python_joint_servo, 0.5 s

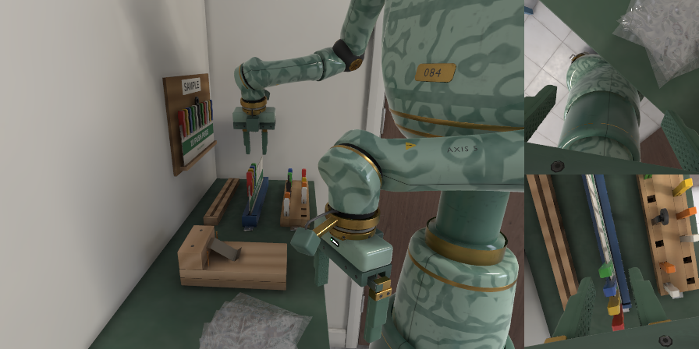R joints -23 39 8 106 64 -112 -19, 216 -486 1016, -11 -22 -97, -87 49 -1, 36. L joints 8 0 -46 77 35 -98 75, 284 26 915, 0 0 -100, 0 -100 0, 110. Torso joints 618. Base. Camera 535 325 1245, -36 -87 -33, -92 39 -2
right.servo_j([-0.400, 0.683, 0.143, 1.855, 1.117, -1.963, -0.332])
right.gripper.move(0.036)
left.servo_j([0.132, 0.003, -0.796, 1.341, 0.618, -1.717, 1.304])
left.gripper.move(0.110)
torso.move(0.618)
base.move(0.000, 0.000, 0.000)

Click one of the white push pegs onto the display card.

right.servo_j([-0.466, 0.542, -0.045, 1.958, 0.909, -1.939, -0.174])
left.servo_j([0.133, 0.002, -0.797, 1.339, 0.617, -1.715, 1.303])
